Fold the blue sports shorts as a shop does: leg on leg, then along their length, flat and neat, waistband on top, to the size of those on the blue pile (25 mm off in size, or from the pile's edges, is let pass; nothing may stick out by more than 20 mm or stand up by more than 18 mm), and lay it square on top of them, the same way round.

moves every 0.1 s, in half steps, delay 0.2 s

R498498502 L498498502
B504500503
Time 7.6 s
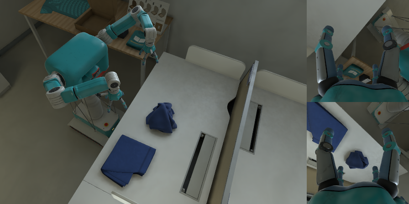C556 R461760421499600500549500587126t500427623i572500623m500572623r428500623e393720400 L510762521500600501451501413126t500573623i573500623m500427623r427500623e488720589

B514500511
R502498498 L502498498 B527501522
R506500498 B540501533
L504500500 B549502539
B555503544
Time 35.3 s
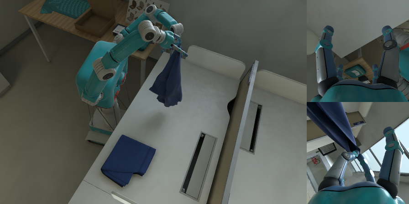C556 R545671453577557529551418528000t500496624i575500621m500505621r417500619e452689425 L553761535499600501476501403126t500573623i573500623m500427623r427500623e514720594

hold
hold
hold
hold
hold
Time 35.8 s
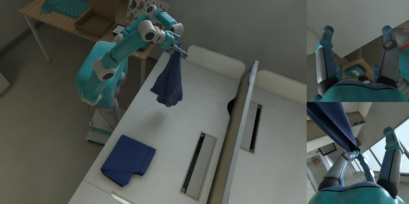C556 R545671453577557529551418528000t500496624i575500621m500505621r417500619e452689425 L553761535499600501476501403126t500573623i573500623m500427623r427500623e514720594

hold
hold
hold
hold
hold
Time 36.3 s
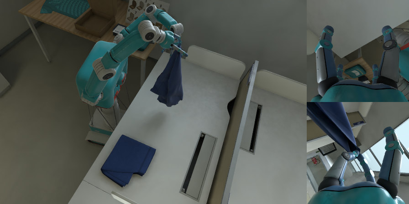C556 R545671453577557529551418528000t500496624i575500621m500505621r417500619e452689425 L553761535499600501476501403126t500573623i573500623m500427623r427500623e514720594

hold
hold
hold
hold
hold
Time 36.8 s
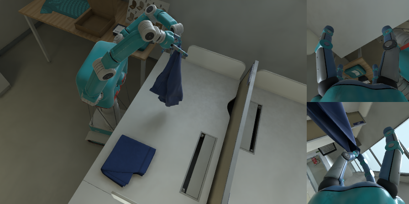C556 R545671453577557529551418528000t500496624i575500621m500505621r417500619e452689425 L553761535499600501476501403126t500573623i573500623m500427623r427500623e514720594

hold
hold
hold
hold
hold
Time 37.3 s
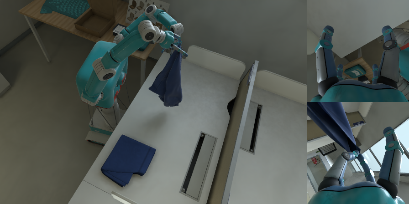C556 R545671453577557529551418528000t500496624i575500621m500505621r417500619e452689425 L553761535499600501476501403126t500573623i573500623m500427623r427500623e514720594

hold
hold
hold
hold
hold
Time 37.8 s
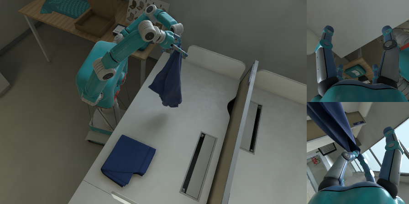C556 R545671453577557529551418528000t500496624i575500621m500505621r417500619e452689425 L553761535499600501476501403126t500573623i573500623m500427623r427500623e514720594

hold
hold
hold
hold
hold
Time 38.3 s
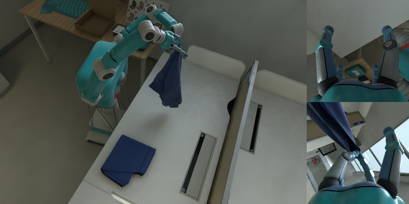C556 R545671453577557529551418528000t500496624i575500621m500505621r417500619e452689425 L553761535499600501476501403126t500573623i573500623m500427623r427500623e514720594

hold
hold
hold
hold
hold
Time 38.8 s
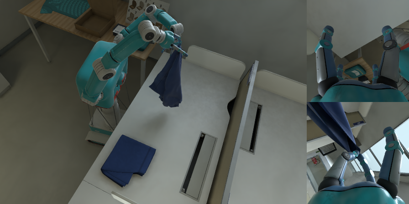C556 R545671453577557529551418528000t500496624i575500621m500505621r417500619e452689425 L553761535499600501476501403126t500573623i573500623m500427623r427500623e514720594

hold
hold
hold
hold
hold
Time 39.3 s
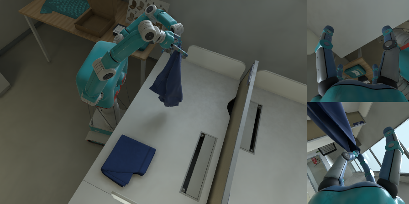C556 R545671453577557529551418528000t500496624i575500621m500505621r417500619e452689425 L553761535499600501476501403126t500573623i573500623m500427623r427500623e514720594

hold
hold
hold
hold
hold
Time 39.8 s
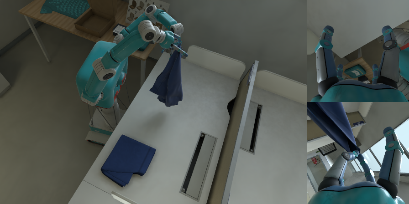C556 R545671453577557529551418528000t500496624i575500621m500505621r417500619e452689425 L553761535499600501476501403126t500573623i573500623m500427623r427500623e514720594

hold
hold
hold
hold
hold
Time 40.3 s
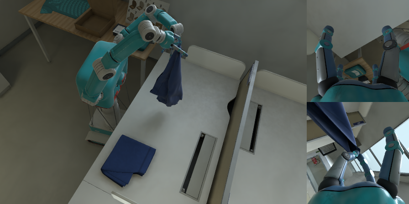C556 R545671453577557529551418528000t500496624i575500621m500505621r417500619e452689425 L553761535499600501476501403126t500573623i573500623m500427623r427500623e514720594

hold
Li503500499r497500499
Li511500495r489500495
Li514500492r486500492
Li518500489r482500489
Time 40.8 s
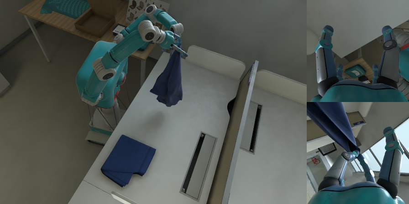C556 R545671453577557529551418528000t500496624i575500621m500505621r417500619e452689425 L553761535499600501476501403126t500573623i577500622m500427623r423500622e514720594

Li513500490r487500490
Li510500492r490500492
hold
Li503500498r497500498
hold
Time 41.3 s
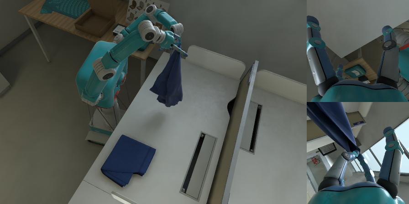C556 R545671453577557529551418528000t500496624i575500621m500505621r417500619e452689425 L553761535499600501476501403126t500573623i595500609m500427623r405500609e514720594

hold
R502498502 L494496494498498498500t500494500m500506500
R508502502 L491496485494494498500t500488500m500512500
R514506503502498498500 L487496479490492495500t500488500m500511500
R520506505502498496500 L485496473488490493500t500491500m500511500
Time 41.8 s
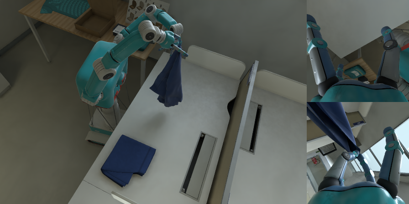C556 R546672454577557529551418528000t500496624i575500621m500505621r417500619e453689425 L552761533500600499478499402119t500566624i596500608m500434624r404500608e514720594

R524508505502500496500 L482494467486488493500t500494500m500510500
R526510505504500496500 L480494463484486493500t500495500m500504500
R526512505504498496500 L480496461484486493500t500495500m500504500
R526510505504498496500 L480496461484486493500t500502500m500506500
R528510506502498496500 L480494463484486493500t500489501i498500502m500525498r502500502
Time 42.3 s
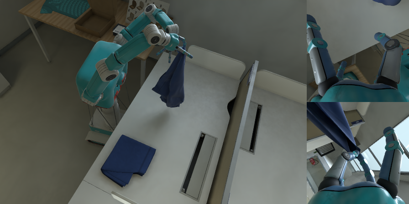C556 R553675455578554531548416526000t500496624i575500621m500505621r417500619e456691424 L548761523508599487489487401095t500554624i596500608m500445624r404500608e513719595

R528510508502498496500 L480494463484486493500t500498500i499500500m500501500r501500500
R526510507504500496500 L480496463484488493500t500490499m500509499
R526510505504500494500 L480496461484488491500t500503499i502500498m500489500r498500498e492488496
R526510503504498494500 L480494461484486491500i502500498r498500498
R526510503 L478496461484486493500i502500498r498500498
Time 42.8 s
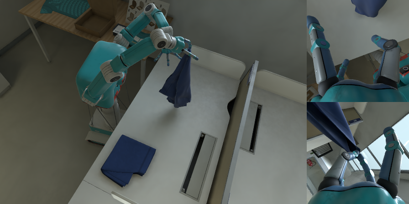C556 R561679457580550533545414524000t500496624i575500621m500505621r417500619e461694425 L543760512518595474500473404077t500547623i593500611m500457623r407500611e511717595

R528510506502498496500 L480496461484486493500i502500498r498500498
R528512508502498496500 L480496463484486493500i502500498r498500498
R526510505504500496500 L480496463484486493500i502500498r498500498
R526510505504500496500 L480494463484486491500
R526510505504498494500 L480496461484486491500i504500496r496500496
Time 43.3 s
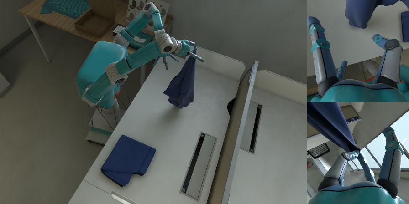C556 R569683458580548536542412522000t500496624i575500621m500505621r417500619e466697425 L539760502527589464510461409089t500552623i592500612m500449623r408500612e511715593

R528510506 L480496461484488493500
R526508503502500496500 L480496461484488493500e491480477
R528510508504498496500 L480496463484486493500
R526510505504498494500 L478494463484486493500
R526510503 L480496461486486491500
